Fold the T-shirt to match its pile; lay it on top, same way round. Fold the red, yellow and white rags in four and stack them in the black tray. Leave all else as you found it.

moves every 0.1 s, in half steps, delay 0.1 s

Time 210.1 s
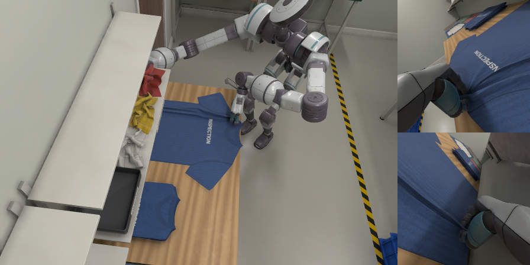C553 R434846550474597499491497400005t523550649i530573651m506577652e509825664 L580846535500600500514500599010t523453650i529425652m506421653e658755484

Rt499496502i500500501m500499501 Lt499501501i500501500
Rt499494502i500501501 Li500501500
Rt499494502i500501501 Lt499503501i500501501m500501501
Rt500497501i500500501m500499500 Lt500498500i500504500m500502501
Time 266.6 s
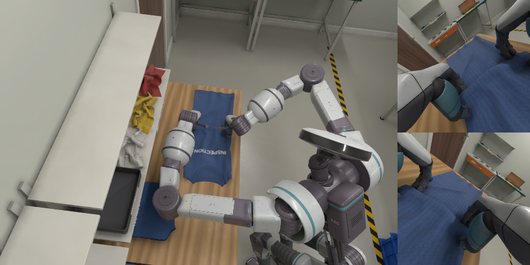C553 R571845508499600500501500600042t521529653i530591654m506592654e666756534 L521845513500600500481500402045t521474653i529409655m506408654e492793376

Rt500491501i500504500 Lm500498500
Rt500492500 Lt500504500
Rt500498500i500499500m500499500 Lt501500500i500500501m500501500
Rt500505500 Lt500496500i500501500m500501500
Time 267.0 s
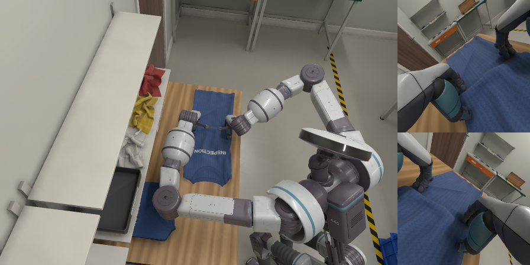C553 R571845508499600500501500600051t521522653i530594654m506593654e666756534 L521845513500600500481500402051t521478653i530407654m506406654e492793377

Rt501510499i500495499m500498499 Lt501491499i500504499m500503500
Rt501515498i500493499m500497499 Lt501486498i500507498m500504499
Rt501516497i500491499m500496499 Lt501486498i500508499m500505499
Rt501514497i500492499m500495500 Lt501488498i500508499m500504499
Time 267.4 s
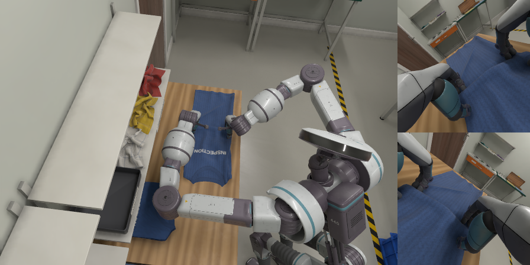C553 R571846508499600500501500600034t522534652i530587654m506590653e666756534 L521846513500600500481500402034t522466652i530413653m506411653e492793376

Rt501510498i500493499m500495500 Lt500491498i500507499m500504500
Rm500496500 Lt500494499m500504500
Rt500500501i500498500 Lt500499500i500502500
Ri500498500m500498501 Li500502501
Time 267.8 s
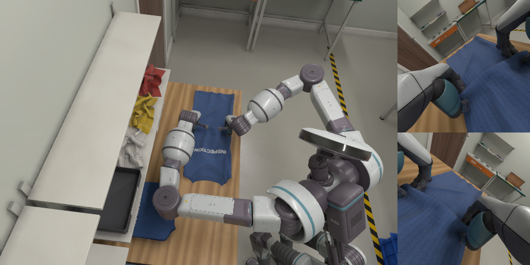C553 R571846508499600500501500600020t523543650i530582653m506585653e666756534 L521846513500600500481500402021t522458650i530418653m506415653e492793377

Rt499497501i500500501m500499501 Lt499503501i500501501m500501501
Rt500501500i500498500m500498500 Lt500499500i500503500m500502500
Rt500500501m500498500
Rt500505499i500495499m500497500 Lt500494499i500505499m500504500
Rt500506499m500497500 Lm500503500
Rt501512496i500491498m500495499 Lt501489497i499508498m500505499
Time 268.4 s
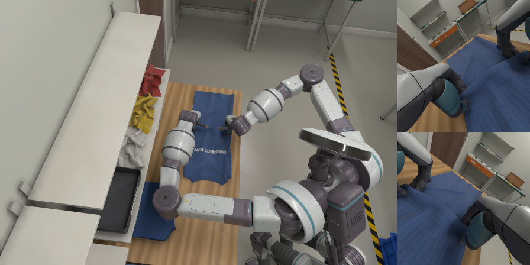C553 R571846508499600500501500600017t522543651i530579653m506582653e665756534 L521846513500600500481500402017t522457651i530421653m506419653e492793377

Rt501511497m500495499 Lt501489497i499509498m500505499
Rt501512496i500491498m500495499 Lt501487496i500510497m500506498
Rt501510497i500492498m500496500 Li500508498
Rt501511496i500491497m500495499 Lt501489497i500509498m500505499
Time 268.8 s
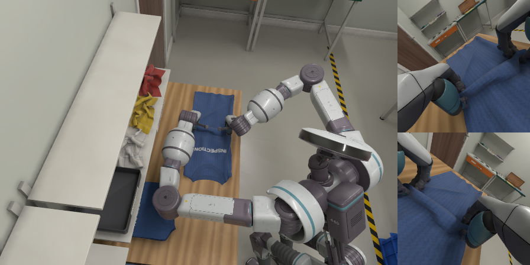C553 R571846508499600500501500600006t523549650i530575653m506577652e665756534 L521846513500600500481500402005t523450649i530426652m506424652e492793376

Rt501512496i500491497 Li500510497
Rt501513496i500490497m500495499 Lt501488496i500511497m500505499
Lt501488496i500511497m500505499
Rt501513495 Lt501487496i499512497m500505499
Rt501514495i499488497m501495499 Lt501486495i499512496m500505499
Li500513496m500506499
Lt501485494m500506498
Rt501516494i500488496m500494498
Lt501484494i499514495m501506498
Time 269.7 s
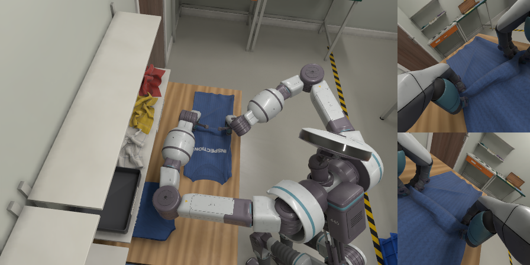C553 R571846508499600500501500600004t523550651i530574653m506574653e665756534 L521845513500600500481500402002t523450651i530427654m506427654e492793377

Ri500487496
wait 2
Rm500494498 Lm500506497
Lt501483494
hold
Rt501517494
Li500515495
hold
Ri500486495 L498504500
R500502500m501494498 L498500500m500507497
R502496498 L498494500
R502488498t501517493 L498488502
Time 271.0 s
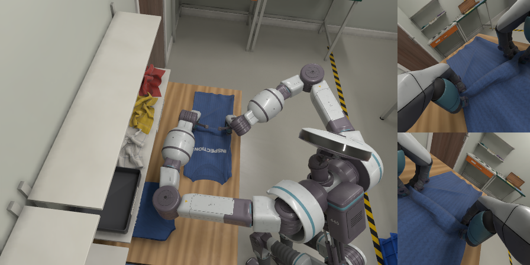C553 R571845508499600500501500600004t523550651i530574654m506574653e666756534 L521845513500600500481500402002t523450651i530427654m506428653e492793376

R502478500m500494498 L498478502t501482493
R502470500 L500470500m501506498
R502464498 L500464498
R502460498t501518493 L500460500i499515494
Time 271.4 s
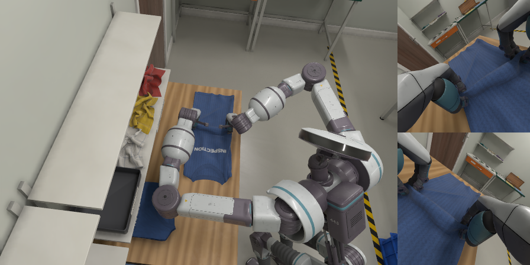C553 R571840508499600500501500600004t523550651i530574654m506573654e667754534 L520840513500600500481500402002t523450651i530427654m506428654e492792377

R502456500e505472497 L500456500m500507497
R504452501502500498500e507466495 L502450500502500500500
R506446499m500494497e511466496 L502444498502500498500
R507440497502500498500e510464494 L505440497502500498500
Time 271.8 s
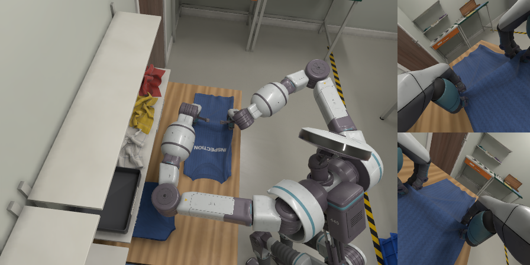C553 R572829508500600501501499600004t523550651i530574654m506573654e669746534 L521828513500600501481501402002t523450651i529427654m505428654e491786377

R507436497504498499500e510460492 L505436497504500499500
R506432499504498499500e512462492 L505434497504498499500e496474499
R506428499506500499500e514460491 L505428497504498499500e498468500
R508428500506500499500e512458490 L507428497504500499500e497472495
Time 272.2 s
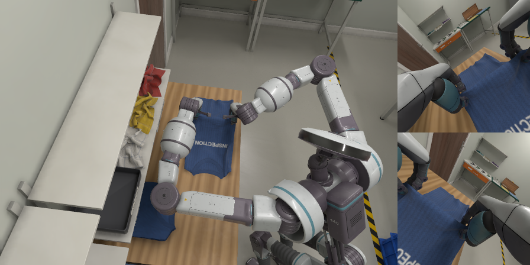C553 R573814508500600505500495600003t523550651i530574654m506573653e672738532 L522814512501600504482504402002t523450651i529427654m505428654e491781376

R509430498506500499500e514460491 L507430497507500497500
R506430499506500499500e511458488 L506428499507498497500
R504446499504498499500 L504444499
R502474498 L502474498502500500500
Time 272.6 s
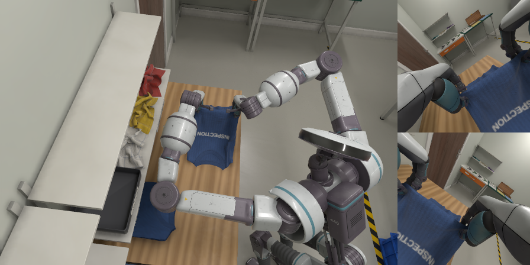C553 R575799508500600509500491600003t523550651i530574654m506573653e675730530 L523799512502600508483509402002t523450651i529427654m505428654e490776376

hold
R498502502
hold
hold
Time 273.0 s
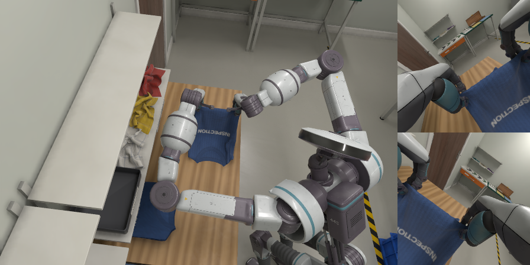C553 R575799508500600509499491600003t523550651i530574654m506573653e675729530 L523799512501600509483509402002t523450651i529427654m505428654e490776376

hold
R500496498 L502498498
hold
hold
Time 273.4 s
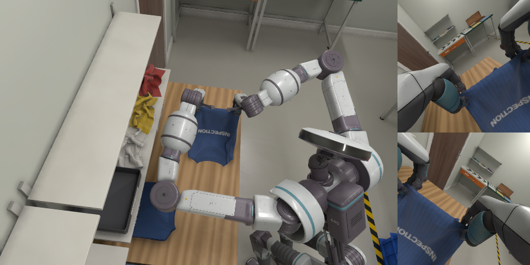C553 R575799507500600509499491600003t523550651i530574654m506573653e675729530 L523799512501600509483509402002t523450651i529427654m505428654e490776376

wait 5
R502490500502500500500 L500488500
R502478500 L500476500502500498500
R500462498504500501500 L500462498504500499500
R500452498504500499500e505470489 L501452496504500499500
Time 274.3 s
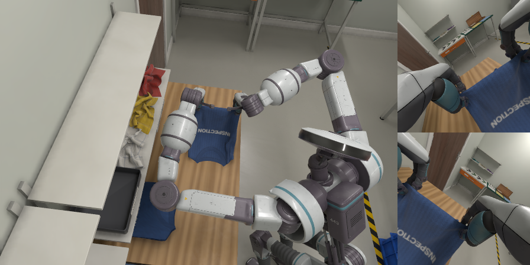C553 R575796508500600510500490600003t523550651i530574654m506573653e675727529 L523795512502599510483510402002t523450651i529427654m505428654e490775376

R502442498506498499500e507464485 L503442495506498499500
R504436499508496500500e511464486 L503438495506496499500
R506434499508496500500e515464487 L504434493509496498500
R506436499510496500500e514464485 L506436491509496498500
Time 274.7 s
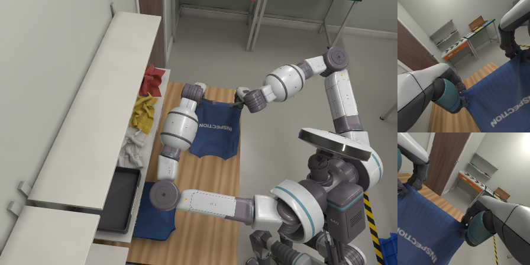C553 R575783508500599515497485599003t524550651i530574654m506573653e678719526 L524783511502599515485515402002t523450651i529427654m505428654e490771375

R506438499510496500500e516466485 L507440489511494498500
R508440502510494500500e518468485 L507438489511494498500
R508438502512492501500 L507438485511492498500
R510440502514490501500 L510440484513490499500
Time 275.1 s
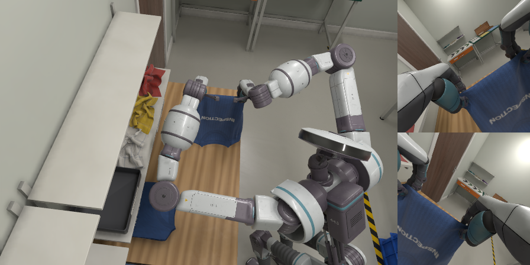C553 R577769508498597522494478597003t524550651i530574654m506573653e681712523 L525769509503597522489522403002t523450651i529427654m505428654e490767372

R514438503514486501500 L513440476515484499500
R517440506516480502500e551478491 L519440469516480500500i500516494e497476467
R521442509518476502500e563480492 L524442464516476500500
R523448509516474504500e570496499 L527448461516474502500
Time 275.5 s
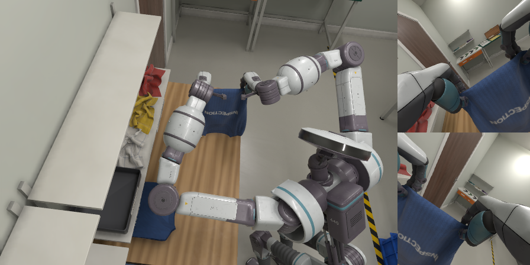C553 R579756510494594533482467593003t524550651i530574654m506573653e691708521 L528756504499594533502533406001t522449651i530427654m505428654e489762366

R524460510513472505500e567524513 L529460461516474502500
R524472512513474505500i499485495e562546524 L532474466514474501500
R524482512511474505500e559560528 L536480469510474502500
R526486512509474504500e563568529 L540484468510474502500
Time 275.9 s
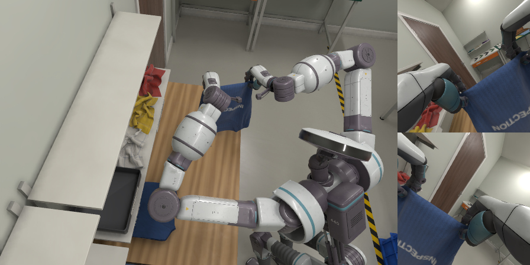C553 R584748512484590540465457583003t524550651i530574654m506573653e705716525 L535748497491590543520544412001t522449651i530427654m505428654e490759362

R530486511509474504500m501494498e566570525 L546486467509474504500
R533488509509474506500e569572520 L551488466509474504500
R531492509507476506500 L550492468505476503500
R526496510505480505500 L547496474503480505500
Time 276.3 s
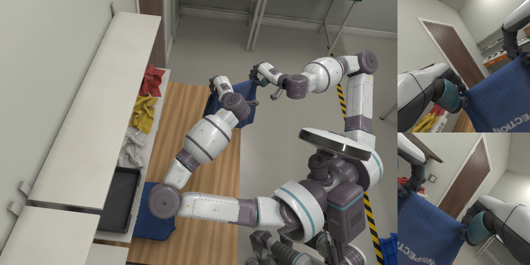C553 R590745514473587542452450572003t525550651i530574654m506572654e719730529 L544745490481586547535551421001t522449651i530427654m505428654e490754366

R521500507503484503500 L535498481503484505500
R514502503503488503500 L523500487502488502500
R506500501 L512500492
hold
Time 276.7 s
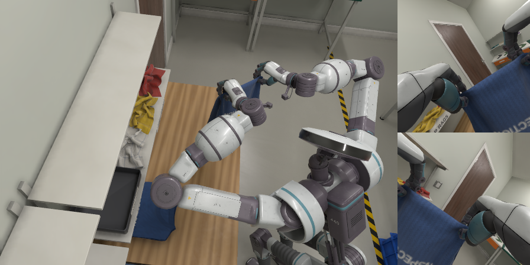C553 R594744516466585541446447565002t525550651i530574654m506572654e728734529 L551744486474585547542553427001t522449651i530427654m505428654e491750372

hold
L498500500500498500500
hold
hold
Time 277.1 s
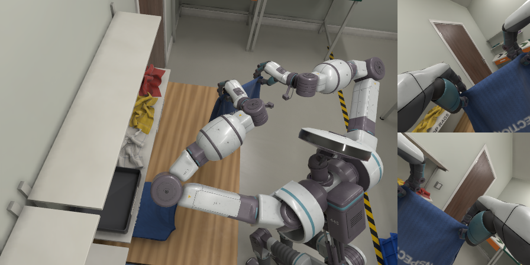C553 R593744516466585541446447565002t525550651i530574654m506572654e728734529 L551744486473585546543553427001t522449651i530427654m505428654e492750373

R500498500500498500500
hold
L500500500
L500502500
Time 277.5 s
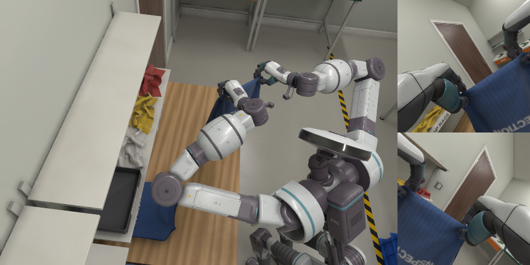C553 R593744516466585541445447565002t525550651i530574654m506572654e728735529 L551744486473585546543553427001t522449651i530427654m505428654e492750373

hold
hold
hold
hold
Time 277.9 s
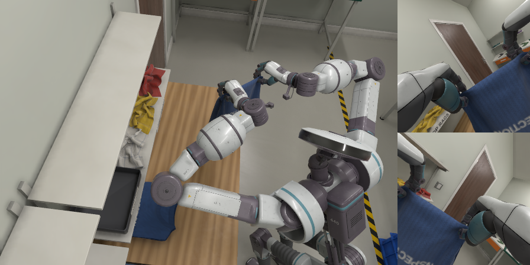C553 R593744516466585541445447565002t525550651i530574654m506572654e728735529 L551744486473585546543553427001t522449651i530427654m505428654e492750373

hold
hold
hold
hold
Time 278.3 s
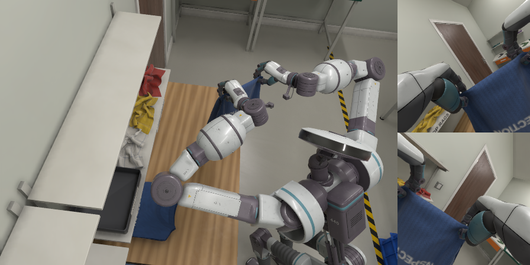C553 R593744516466585541445447565002t525550651i530574654m506572654e728735529 L551744486473585546543553427001t522449651i530427654m505428654e492750373

hold
hold
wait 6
B499500505
B498500515
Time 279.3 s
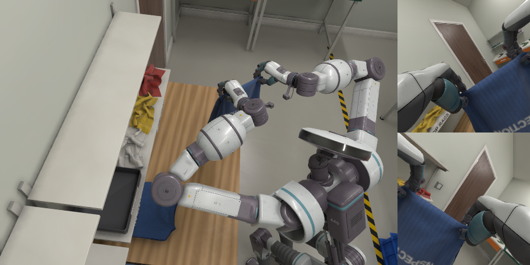C553 R593744516466585541445447565002t525550651i530574654m506572654e728735529 L551745486473585546543553427001t522449651i530427654m505428654e492750372

B497499527
B496498537
R498500498 B495497547
B494497555
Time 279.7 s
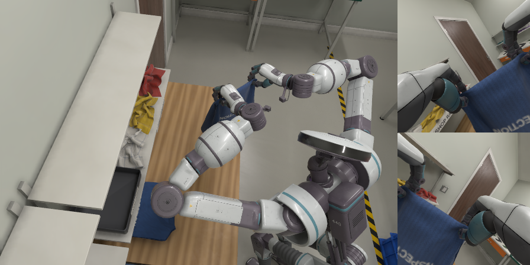C553 R582744508462585537440447559002t525550651i529574654m506572654e712735533 L542745474469585543549553431001t522449651i530428654m505428654e494750353

B494497563
B493497569
B492496574
B492496577
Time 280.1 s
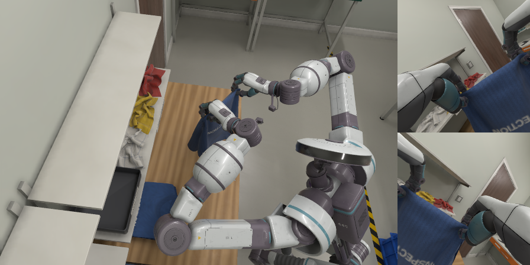C553 R559744487456585529429447547002t526550651i529574654m506572653e681735538 L527745447461585537562553442001t521449651i530428654m505428654e504750316

B492496579
B492496579
B492496578
Rt498518493 B492496576
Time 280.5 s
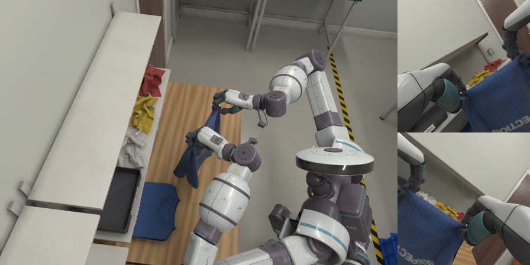C553 R538744457450585518420447528002t526550651i529574654m506571653e644735535 L516745410454585527574553458001t521449651i530428654m505428654e524750278

B492497571
Ri500484494m500495498 B493497565
B494497558
B495497550
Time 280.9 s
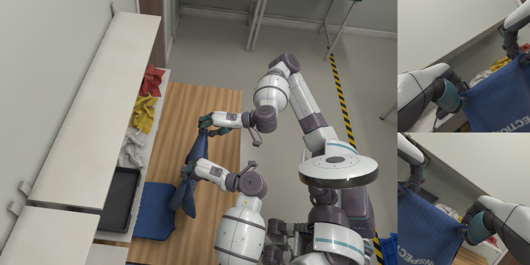C553 R525744426447585507416447511002t526551651i530574654m506571653e614735525 L514744376449585517581553474001t521450651i530428654m505428654e548750250

Rm500495498 B496498541
B496499531
B497500520
B499500509
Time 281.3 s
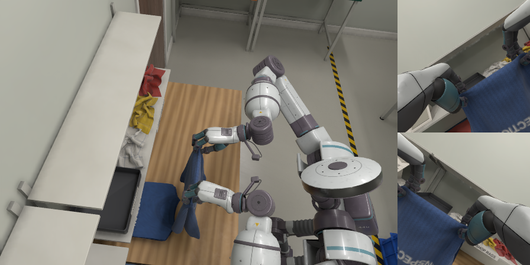C553 R522744410447585502415447502001t526551651i530574654m506571653e602735520 L516745359448585511583553483001t521450651i530428654m505428654e560750239

hold
L497500503498500500500
hold
hold
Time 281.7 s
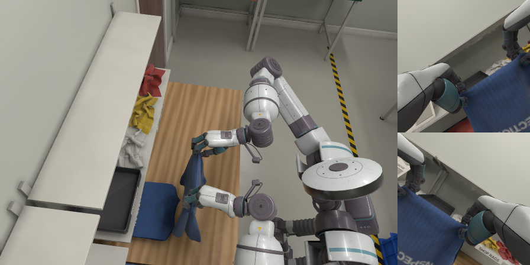C553 R521744408447585501415447501001t526551651i530574654m506570653e600735518 L516745357448585510583553484001t521450651i530428654m505428654e562750238

hold
hold
hold
hold
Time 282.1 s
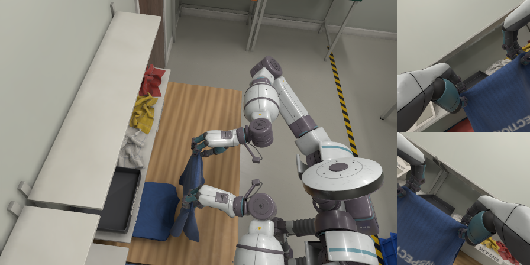C553 R521744408447585501415447501001t526551651i530574654m506570653e600735518 L516744356448585510583553484001t521450651i530428654m505428654e562750237

hold
hold
hold
L500500500
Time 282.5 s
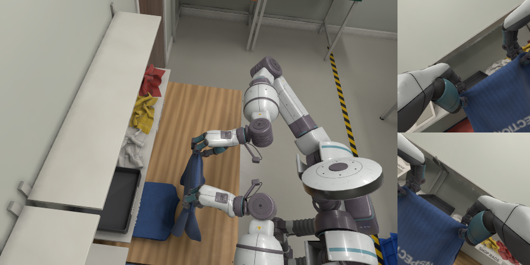C553 R521744408447585501415447501001t526551651i530574654m506570653e600735518 L516744356448585510583553484001t521450651i530428654m505428654e562750238

hold
hold
hold
hold
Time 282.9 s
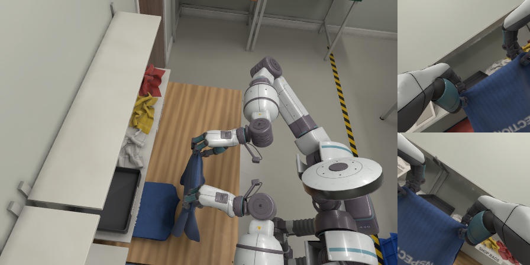C553 R521744408447585501415447501001t526551651i530574654m506570653e600735518 L516744356448585510583553484001t521450651i530428654m505428654e562750238

R500508500500500502500 L500506500
R498516502 L498516500502500502500
R494526501501500504500 L496526501503500507500
R491534502500500508500 L492534500502500509500
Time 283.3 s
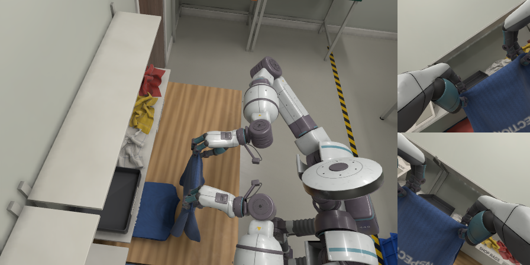C553 R521746408446584501416446501001t526551651i530574654m506570653e600736519 L516746357447584510583554484001t521450651i530428654m505428654e563751237

R487542501500500510500 L488540499502500511500
R483546502499500512500e498528508 L485544501504500511500
R479544503501500515500 L479544501503500513500
R479544503501500515500 L477546503503500515500e505538489
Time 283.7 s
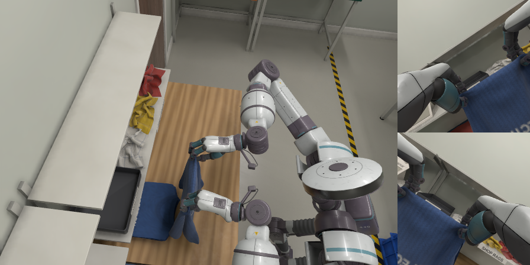C553 R518754408440580501420440501001t526551651i530574654m506571653e599742520 L513754357441580511579560485001t521450651i530428654m505428654e563758235

R475542503501498515500 L473542502503500515500e507534489
R471540502500498516500 L470540504503500515500e504538491
R469534503501500515500 L468534505503500515500e501538494
R464534504499500512500 L464534504503500513500e501536496
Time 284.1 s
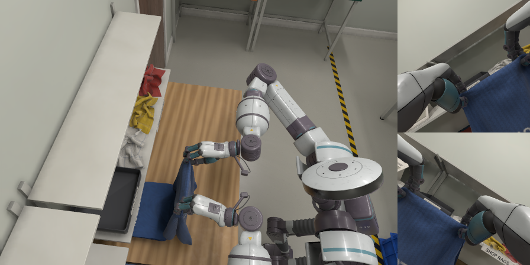C553 R511764409431572501428431500001t526551651i530574654m506571653e597751521 L506764357432572513571569486001t521449651i530428654m505428654e564768233

R460530505499500514500 L460530503503500513500e503530497
R460528505501500515500 L458528503503500513500
R460528505501500513500 L458528505503500513500
R460530505499500512500 L460530505503500513500
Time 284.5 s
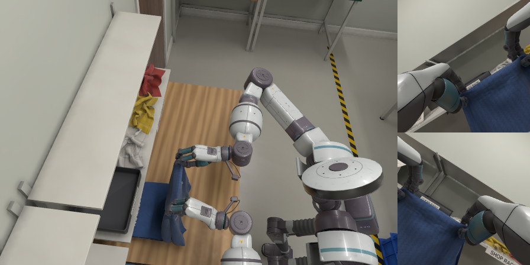C553 R503770410424565501435424500001t526551651i530574654m506571653e595758521 L497770358426565514564576488001t521449651i530428654m505428654e564775233

R460530505499500512500 L460530503503500513500
R462532504501500513500e491528496 L462532504503502513500e502528500
R464534504501500515500e491528496 L464534504503500513500e500528502
R466534505499500514500e491532496 L467536503503500513500e501532504
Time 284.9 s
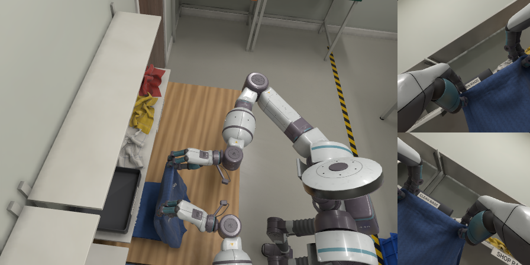C553 R494776411419558501442419500001t526551651i530574654m506571653e592765520 L488776359420558515557581489001t521449651i530428654m505428654e564782234

R466536505499500514500e491536494 L466536505503500513500e499534504
R466538505501500515500e489534493 L465538502503500513500
R464538504501500513500 L465538502503500513500
R465536502500498508500 L467536503502500511500
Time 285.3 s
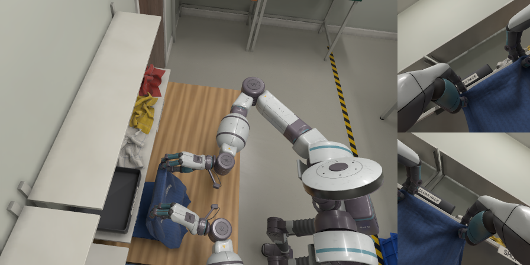C553 R487783412414551501449414501001t526551651i530574654m506571653e590770519 L482783360416551516550586491001t521449651i530428654m505428654e564787235

R467538503 L469538503
R468536505499500504500 L466536505
R468536505e488516489 L466536505e493516511
R469538503e486512489 L469536503e496514509
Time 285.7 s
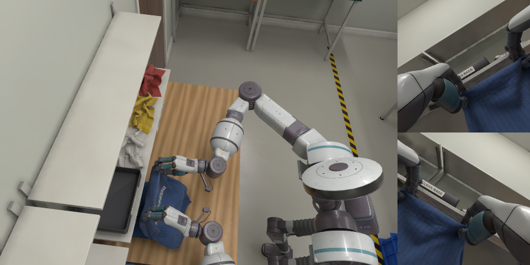C553 R479792412412547501453412500001t525551651i530574654m506571653e587777516 L473792361413547516546588491001t521449651i530428654m505428654e563794238

R467538503 L469538503e496516509
R468536505 L469538503e496518509
R466534505 L466536505e493516511
R466534505 L466534505e493514513
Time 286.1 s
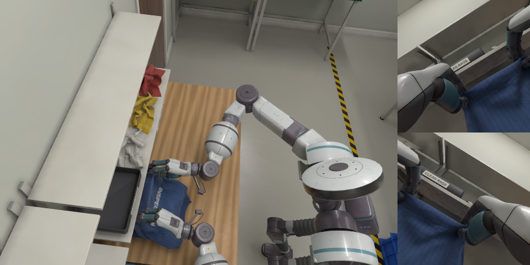C553 R471800413412547501453412500001t525551651i530574654m506571653e585780514 L466800361413547516547588491001t521449651i530428654m505428654e561797240

R464534504500500498500 L465532502e493512513
R462530504501500496500 L462530504500500498500
R462530504499500494500 L460528503499500494500
R460528503500500492500 L460526503500500492500
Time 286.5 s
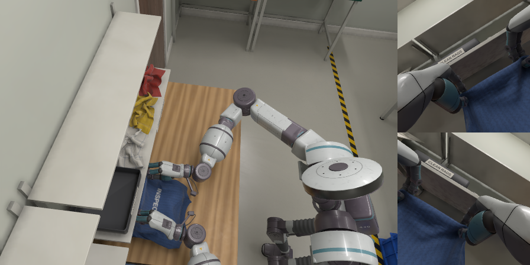C553 R464807414412548501452412500001t525551651i530574654m506571653e583782512 L459807362414548516547588491001t521449651i530428654m505428654e560799243

R460528505500500492500e483498486 L460526503498500491500e488496516
R460526505500500490500e483494486 L460526505498502491500e486494515
R460524505500500490500e483496486 L460526505498500489500e486494517
R460528503499500487500e483496484 L460528503499500487500e486496517
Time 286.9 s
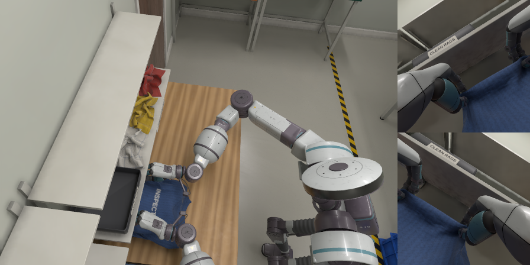C553 R455814415416555501445416500001t525551651i530574654m506571653e578783508 L449814363418554516553584490001t521449651i530428654m505428654e556799247

R460526505499500485500e483492484 L460524503497500487500e486490517
R460526505500500484500e483490484 L460526505497500485500e483488519
R460522505500500482500e481486483 L460524505498500483500
R460524505500500482500e480484481 L460526505496500481500
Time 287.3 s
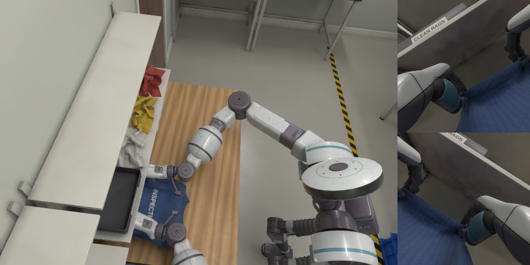C553 R446820416423564501436423501001t525551651i530574654m506571653e574781504 L441820364424563515562578489001t521450651i530428654m505428654e553797252

R463522502500500482500e482484482 L462520504496500481500
R469518503500500484500e482480482 L469516501496500483500
R477514503499500485500e487484487 L477514501497500487500
R485510501498500489500e490490490 L485510503498500491500
